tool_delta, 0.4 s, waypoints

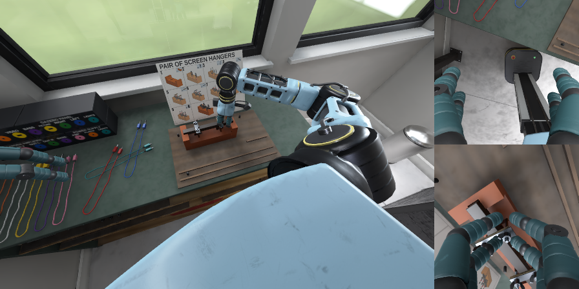R 37 497 419, 0 100 0, -23 0 -97, 7, tips 18 -12 131, 19 11 130, -19 13 131, -19 -13 131. L -342 250 62, 0 100 0, 81 0 59, 112, tips 19 66 131, 19 -66 131, -19 -66 131, -19 66 131. Base. Head -36 58. Camera 629, 0 85 52, 100 0 0

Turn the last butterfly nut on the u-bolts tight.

R491516500500500623502t500499500i500501501m500500500r500500500 L500500500 B500500500
